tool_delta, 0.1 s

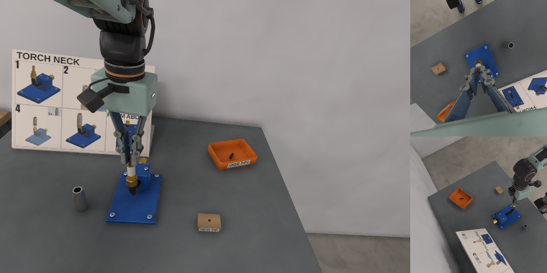R -111 344 374, 0 100 0, -99 0 13, 8. Camera 544, 9 59 81, 99 -15 0

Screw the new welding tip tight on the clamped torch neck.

R500500501500500556492
